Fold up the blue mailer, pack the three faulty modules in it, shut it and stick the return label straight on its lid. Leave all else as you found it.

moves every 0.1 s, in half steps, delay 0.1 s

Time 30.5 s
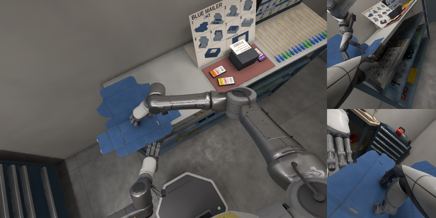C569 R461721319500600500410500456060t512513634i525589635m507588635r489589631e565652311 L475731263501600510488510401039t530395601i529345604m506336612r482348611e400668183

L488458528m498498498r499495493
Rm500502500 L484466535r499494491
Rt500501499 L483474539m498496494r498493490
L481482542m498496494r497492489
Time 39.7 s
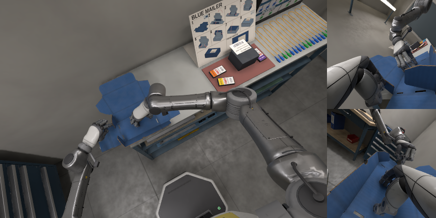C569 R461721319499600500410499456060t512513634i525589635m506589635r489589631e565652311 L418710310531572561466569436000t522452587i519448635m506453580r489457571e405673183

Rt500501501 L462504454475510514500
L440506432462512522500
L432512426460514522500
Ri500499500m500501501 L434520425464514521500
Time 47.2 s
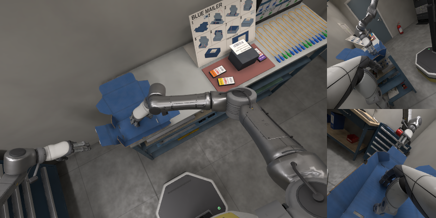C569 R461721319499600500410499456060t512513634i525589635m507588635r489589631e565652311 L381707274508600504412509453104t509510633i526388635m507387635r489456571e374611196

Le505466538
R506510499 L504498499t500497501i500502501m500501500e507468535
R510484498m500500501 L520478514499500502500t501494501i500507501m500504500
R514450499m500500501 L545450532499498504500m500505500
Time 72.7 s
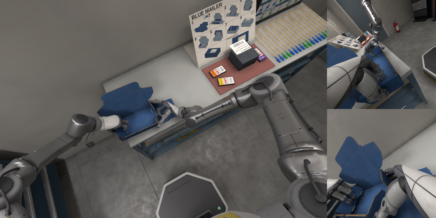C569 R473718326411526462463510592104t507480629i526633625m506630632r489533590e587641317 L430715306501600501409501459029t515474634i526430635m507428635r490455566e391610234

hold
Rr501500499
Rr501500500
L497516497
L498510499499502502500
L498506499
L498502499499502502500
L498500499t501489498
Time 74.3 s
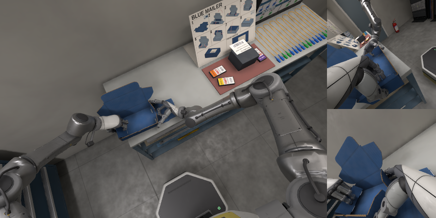C569 R473718326411526462463510592104t507480629i526632625m507630633r490532588e587641317 L430714306500600500408500460028t515473635i525430635m507428635r490454562e391609234

Lt501487497
Rm499495500r500502503 Lt501486497r500500499
Rt501507503i499491505 Lt501486497
Rm498495500r501502501 Lt501486497
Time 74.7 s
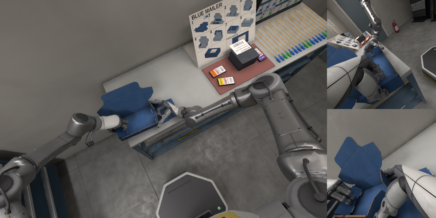C569 R473718327411526462464510593104t507479629i527631626m506627633r489533590e587641317 L430714306500600500408500460028t515473635i525430635m507428635r489454560e391609234

Lt501486497
Lt501486497
Lt501486497
Lt501486497
Lt501486497
Lt501486497
Lt501486497
L500500500t501491498i500503499m500503499
L502500501t500498500i500501500m500501500
Lt500501500i500499500m500499500
L504500501
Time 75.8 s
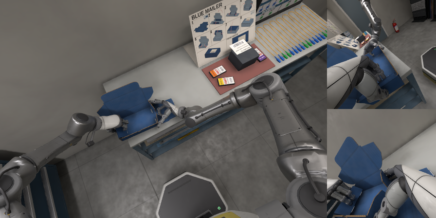C569 R473718327411526462464510593104t507479629i526631626m505627632r489533589e587641317 L430714306500600500408500460030t514475635i526430635m507429635r489454560e391609234

Li500498500m500498500
Rm501500501r500500499 Lt500499500i500498500m500498500
Rt501507503i500495503m502501502r500499498 Lt500499499i500497500m500498500
Ri500494503m503499503r500498498
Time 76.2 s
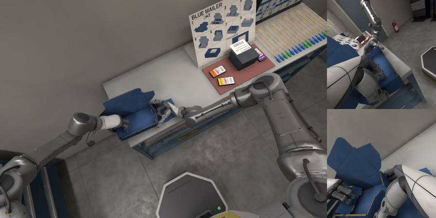C569 R473718326411526462463510593104t507480629i526627628m506626633r489533589e587641317 L430714306500600500408500460034t514478635i526428635m507426635r489454560e391609235

Ri500493504m501499502
Rm499500500
Ri499492504m499500499r501500500 Lt501497499i500498500m500499500r500501502
Lt501493499i500501500m499501500r501503511
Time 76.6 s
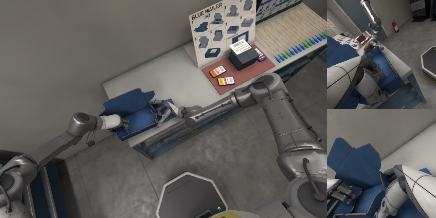C569 R473718327411526462464510593104t508481630i526626629m507626635r489532588e587641317 L430715306500600500408500461036t514478634i526426635m507425635r489454560e391609235

Lt501488498i499504499m499504499r500502508
Lt501483497i499507499m499508498r500500503
L502498500t502479495i499508498m500509497r500500497
Lt501482496i500505499m500506498r500500497
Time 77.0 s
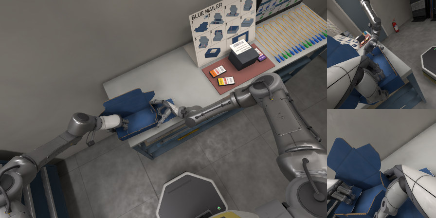C569 R473718327411526462464510593104t508481630i526625629m507626634r490532588e587641317 L430715306500600500408500460030t514475634i525430634m506429634r489456567e391609235

Lt501485497i500502500m500502500r500499497
Lt500489498i500499501m500499501r500499497
Rt500498499i500501500r500501501 Lt499493499i500498501m500497502
Rt499490495r500502502 Lt499495499i500497501m500496501r500499497
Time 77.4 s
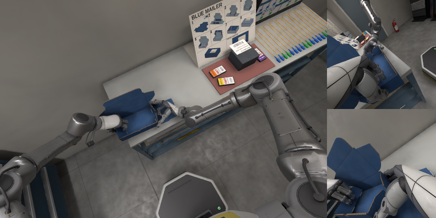C569 R473718327411526462464510593104t508481630i526625629m507626634r490532588e587641317 L430715306500600500408500460026t515474634i525431634m506431634r489455563e391609235

Rt499487492 Lt499496499i501497500r500499499
Ri500499501r500502502 Lt499497499i501497500r500500501
Rr500502502 Lt499497499r500501503
Rt500500501 Lt499497500m500499501r500501504
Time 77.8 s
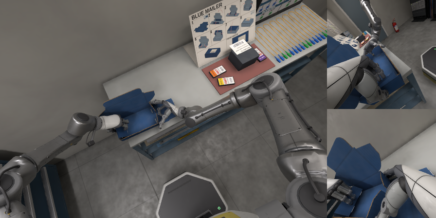C569 R473718326411526462464510593104t506468622i526627628m507626634r489533589e587641317 L430715306500600500408500460032t514476634i526428635m506428635r489454563e391609235

Rt500502502m499500499 Lt499497500r500501504
Rt500502502r500501501 Lt500495499
Rr501500500 Lt500496499
Rr501499499 Lt500496499r500500501
Rr501499499 Lt500496499
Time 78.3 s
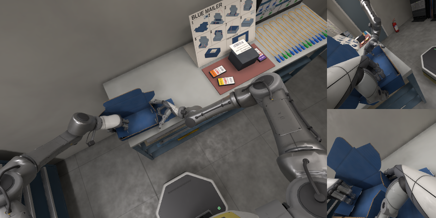C569 R473718326411527462463510593104t507472625i526627628m506626633r489533590e587641317 L430715306500600500408500460034t514477634i526427635m506426635r489456567e391609235

Rr501499499 Lt500494499i499501500m500501499
Lt500493499m500502499r500500499
Rr500501500 Lt500490499i499502500m500503499r500500498
Rr499502501 L499504496t501479495i499508498m500508497
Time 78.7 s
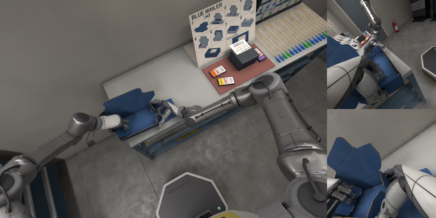C569 R473718327411527462463510592104t507472625i526627629m506626633r490532588e587641317 L430715306500600500408500460034t514477634i525427635m506427635r489456567e391609235

Rr499502502 L498510492t503465489i499515496m500515494r500499498
Rr499502503 L496512491500498500500t504458483i498518494m499517492r500499497
Rr500502503 L496512493t503464485m499512495
Rt500497498 L500508498t501472488i498512496m499510497r500499497
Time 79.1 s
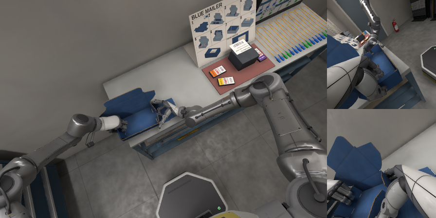C569 R473718327411527462464510593104t507472625i526628628m506626633r489533589e587641317 L429716305499600500408499460007t517461631i524438632m506438630r489455565e391610234

Rt499495496r502500501 L501504498t500475489r500499497
Rt499494496r502499500 L500502498t500474489i499513495m500511496
Rt500499499r503498498 L497502497t500472488i499515494m500512495
Rt500502502r502498496 L497498497t500471487i498516494m500513495
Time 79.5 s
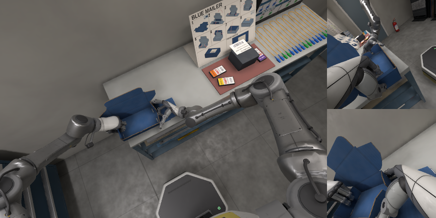C569 R473718327411526462464510593104t506467622i525628628m506626633r490533591e587641317 L428716305500600500408500460003t517459631i524439633m506439631r489454561e390611233

R499504494r501498495 L495496495t499471487m499515494
Rr499499496 L495494495t499471487i496517493
Rr498500499 L495492495t499472486m499516492
Rt499495496r498501502 L497492495t498471486
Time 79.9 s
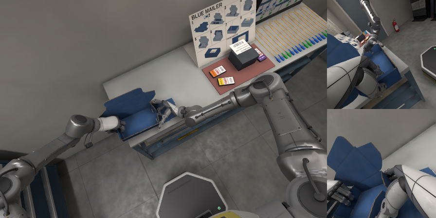C569 R473718327411526462463510592104t507472626i526627628m506626633r490531586e587641317 L428715305500600500408500460003t517458632i524439634m505439633r489454561e390610233

Rt499493495r498502505 L499494496t498471486i498518492
Rr499504508 Lt497471486
Rt500499499r501505508 Lt497471486
Rt500502502r502505506 Lt497471486i496517492
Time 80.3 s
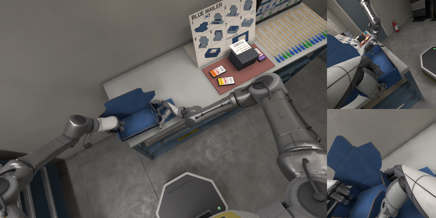C569 R473718326411526461463510592104t506467621i526627628m506626633r488533590e587641317 L427715304500600500408500460003t517458632i526439634m505439633r489454561e389609232

Rt500503502r502502502 Lt496471486
Rt500503502r501500498 Lt496472486i497516492
R509504504r500500498 L508502500t494478490i499514494m501512494
R516504506r500500499 L519508502500498500500t492482492i499512495m501510495
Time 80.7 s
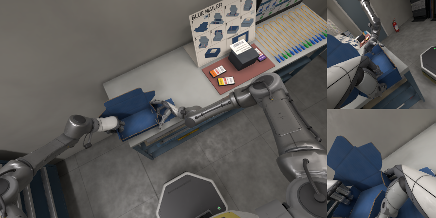C569 R473717326411526462463510592104t506469623i525627628m506626633r489535593e587641317 L427714304500600500408500460003t517458632i524439634m505439633r489454561e389609233

R525504510i501499500r500501501 L530512505t491485494i498509496m501508496
R532504515 L535512510500498500500t491487495i498508497m500506497
R528504512 L529518509t492487495i499506497m500504498
R514504507i500499501 L515526504t492487495i500505498m499503499
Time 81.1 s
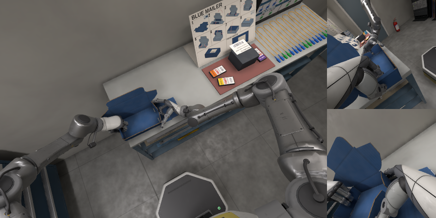C569 R477718328412526461463510592104t506470624i526626628m506626633r489534591e590641317 L432716306500600500409500459004t517461632i525441633m507441632r489454561e391610235

L504530501t492486495i500503499m499502500
L501528498t493486496
L501530498t501484495
L501538498t501484495
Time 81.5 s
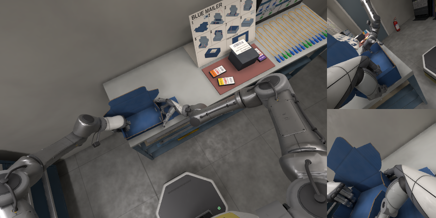C569 R478718329412526462463510592104t506470624i526627628m506626633r489534591e591641316 L434719307499600501409500459005t517463633i525442633m506441632r489453559e393613236

L501540496t501483495
L499544494t501483495i499501500
L499544494t501483495
L498544492t502482495
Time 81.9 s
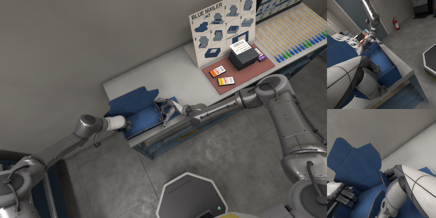C569 R478717328411526461463510592104t506470624i526627628m506626633r489535592e591641316 L434720307497600502409499459007t516465634i525443633m506442632r489454556e393614237

L496536493t502482494
L496526493t502481494
L496514493t502481494
L498502492t502482494
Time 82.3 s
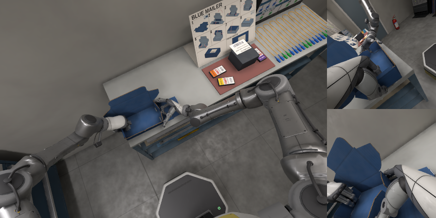C569 R478718329411526461463510592104t506470624i526627628m506626633r489534592e591641316 L434720307497600502409498459007t516465634i524442633m506442632r489454556e393613237

L499500494t502482494
Lt502482494i500504499m500503499
Lt501482495m500504499
L501504496t501483495
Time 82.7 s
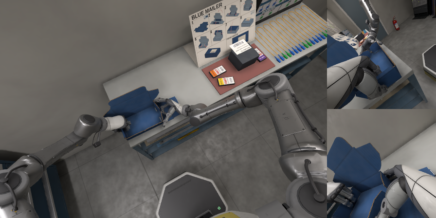C569 R478718329411526462463510592104t506470624i526626629m506626633r489534591e591640316 L434719307498600501409499459006t516463634i524442633m506442633r489453559e393613236

Rr500501501 Lt501482494i499504498
Rt500503502 Lt502482494
Lt502482494
Lt502482494
Rt500502501 Lt502482494m500504498
Rt500503501 Lt502482494
Lt502482494
Rt500502501 Lt502482494
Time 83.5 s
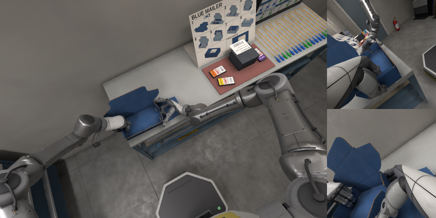C569 R478718329411526462463510592104t507472625i526626629m506626633r489534591e591640316 L434719307498600501409499459005t516463634i524442633m507442633r489453559e392613236

Rt500501501 Lt502482494i500504499
Lt502482494
Lt502482494
Lt502482494
Lt502482494
